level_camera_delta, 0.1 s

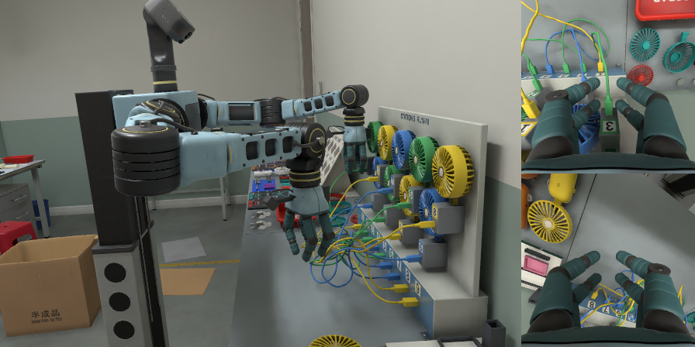R 74 325 745, 0 100 0, -47 0 88, 20, tips 19 -18 131, 19 18 131, -19 18 131, -19 -18 131. L 273 270 1210, -1 100 0, 6 0 100, 21, tips 19 19 131, 19 -19 131, -19 -19 131, -19 19 131. Base. Camera 1288, -1 22 98, 100 7 0

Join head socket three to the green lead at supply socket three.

R500500500500500500501t500500500i500500500m500500500r500500500 L495493500500500500498t500500500i500500500m500501500r500499500 B500500500
